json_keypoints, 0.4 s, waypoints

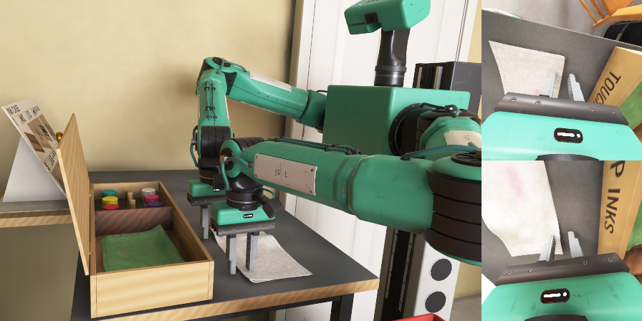R 503 78 17, -3 0 -100, 99 16 -3, 27. L 473 244 18, -2 -1 -100, 99 15 -2, 26. Base. Camera 632 881 351, -22 -96 -20, -98 21 6
{"right": {"points": [506.0, 78.8, 137.1, 479.3, 74.6, 17.9, 525.8, 82.0, 16.5]}, "left": {"points": [475.5, 244.6, 137.6, 495.4, 247.2, 17.1, 449.9, 240.1, 18.2]}, "base": [0.0, 0.0, 0.000]}

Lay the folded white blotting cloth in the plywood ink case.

{"right": {"points": [505.2, 78.8, 132.5, 478.5, 74.6, 13.3, 525.0, 81.9, 11.9]}, "left": {"points": [475.3, 245.1, 134.0, 495.3, 247.6, 13.4, 449.8, 240.6, 14.6]}}
